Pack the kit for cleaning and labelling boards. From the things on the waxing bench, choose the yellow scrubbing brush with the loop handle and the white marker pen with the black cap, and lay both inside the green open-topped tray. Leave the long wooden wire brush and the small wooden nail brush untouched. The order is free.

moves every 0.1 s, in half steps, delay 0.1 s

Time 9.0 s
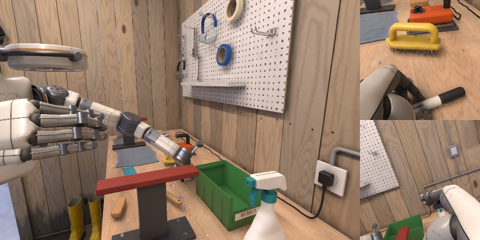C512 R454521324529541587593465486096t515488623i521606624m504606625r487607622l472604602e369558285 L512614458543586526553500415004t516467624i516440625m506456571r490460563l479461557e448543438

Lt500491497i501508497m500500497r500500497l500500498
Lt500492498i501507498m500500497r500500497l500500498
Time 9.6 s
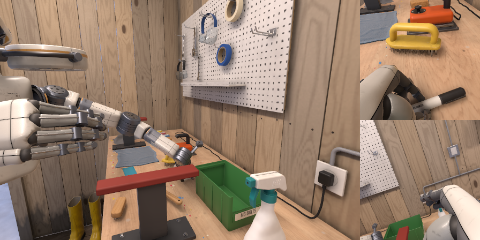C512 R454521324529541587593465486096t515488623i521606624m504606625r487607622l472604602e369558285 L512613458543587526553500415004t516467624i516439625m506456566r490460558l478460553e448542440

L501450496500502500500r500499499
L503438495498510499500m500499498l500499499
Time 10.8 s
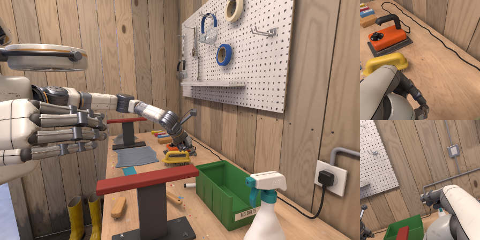C512 R454521324529541587593465486096t515488623i521606624m504606625r487607622l472604602e369558285 L517579447550586487498486401000t516459622i517447623m506455563r490457556l478458551e436523465

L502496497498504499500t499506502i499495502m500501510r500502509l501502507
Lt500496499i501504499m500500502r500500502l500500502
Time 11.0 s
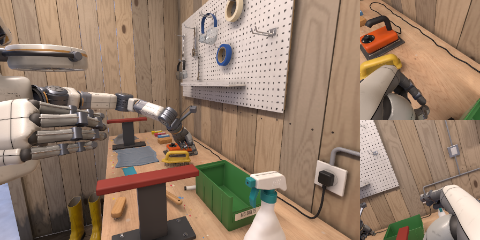C512 R454521324529541587593465486096t515488623i521606624m504606625r487607622l472604602e369558285 L517578446549586484495485401000t516460623i516445624m506457572r490460564l479461558e436522465

L500500500t499504501i499497501m500500502r500500501l500500501
Lt499504501i499497501l500500501
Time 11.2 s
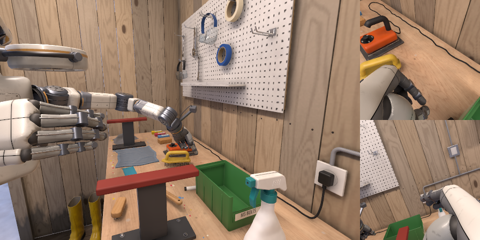C512 R454521324529541587593465486096t515488623i521606624m504606625r487607622l472604602e369558285 L517578446549586484494485401000t515461623i517445624m506457573r490460565l479461559e436522465

L492508494502498501500t500517501i499483501
L480518486503496502500t500516501i499484501
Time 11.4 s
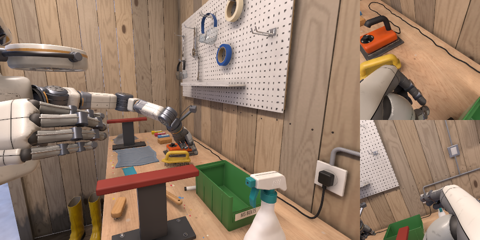C512 R454521324529541587593465486096t515488623i521606624m504606625r487607622l472604602e369558285 L517578446549586484495485401000t515464624i516442625m506457574r490460566l478461559e436523465

L470534473508490503500
L464550464513484507500t500506500
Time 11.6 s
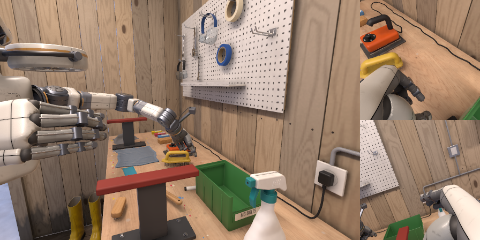C512 R454521324529541587593465486096t515488623i521606624m504606625r487607622l472604602e369558285 L514581444549586487497487401017t515475625i515430626m506456575r490460566l478461560e437524464

L468566462514480508500
L477574466514480508500
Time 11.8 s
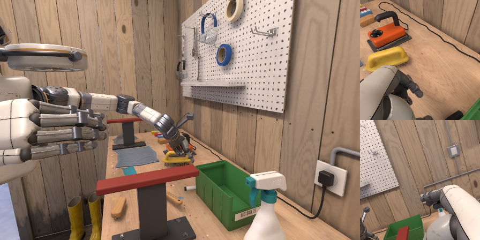C512 R454521324529541587593465486096t515488623i521606624m504606625r487607622l472604602e369558285 L510587440547588495504492400021t515478625i515428626m506456575r490460566l478461560e441528459

L490574473513484507500i500500499
L501566481508490506500
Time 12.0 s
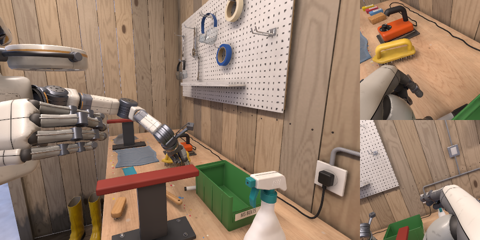C512 R454521324529541587593465486096t515488623i521606624m504606625r487607622l472604602e369558285 L508595437545589503511497401022t515479624i515428626m506456575r490460566l478461560e444533453

L507552490503494502500
L506536495
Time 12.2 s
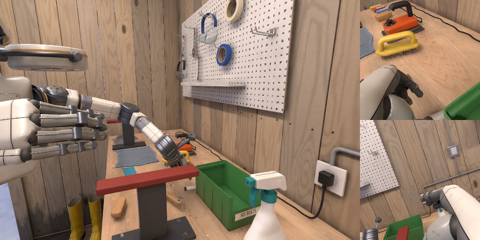C512 R454521324529541587593465486096t515488623i521606624m504606625r487607622l472604602e369558285 L509602435543590506514500401022t515479624i515428625m506456575r490460566l478461560e446536449

L504522498
L503508500
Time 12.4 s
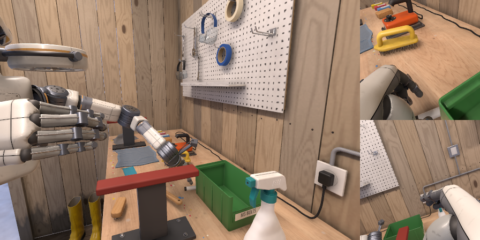C512 R454521324529541587593465486096t515488623i521606624m504606625r487607622l472604602e369558285 L509606435544590507515500401022t515479624i515428625m506456575r490460566l478461560e446537447

hold
hold
